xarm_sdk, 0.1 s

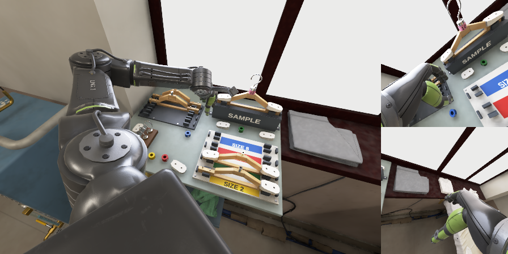R 579 -113 399, 0 0 -100, 100 0 0, 96, tips 15 -12 123, 21 106 124, 4 106 125, -13 107 122, -28 104 102. L 454 458 156, 0 0 -100, -83 -56 0, 41, tips 14 -18 125, 24 -75 125, 6 -75 125, -10 -40 66, -22 -39 60. Base. Head 54 48. Camera 70 66 639, 39 54 -74, 81 -59 0
right.set_servo_cartesian([578.6, -113.0, 399.2, -179.9, 0.1, 90.0])
right.set_gripper_position(850)
right.move_thumb(14.9, -12.0, 123.1)
right.move_index(21.1, 105.6, 124.2)
right.move_middle(3.9, 106.3, 125.3)
right.move_ring(-12.5, 106.7, 121.6)
right.move_little(-28.2, 104.4, 102.2)
left.set_servo_cartesian([454.5, 458.4, 156.4, -179.9, 0.1, -56.2])
left.set_gripper_position(367)
left.move_thumb(14.5, -18.5, 124.5)
left.move_index(23.9, -74.8, 125.3)
left.move_middle(6.4, -74.9, 125.2)
left.move_ring(-9.7, -40.3, 65.9)
left.move_little(-21.6, -39.3, 59.9)
base.move(0.0, 0.0, 0.0)
head.move(54.1, 47.8)

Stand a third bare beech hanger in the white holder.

right.set_servo_cartesian([578.7, -113.2, 399.0, -179.8, 0.1, 90.0])
left.set_servo_cartesian([445.0, 523.2, 156.7, -179.9, 0.1, -55.8])
left.set_gripper_position(362)
left.move_thumb(14.6, -18.8, 124.4)
left.move_index(23.8, -74.6, 125.2)
left.move_middle(6.4, -74.4, 125.2)
left.move_ring(-9.8, -40.4, 66.0)
left.move_little(-21.3, -39.3, 59.9)
base.move(0.2, 0.0, 0.0)
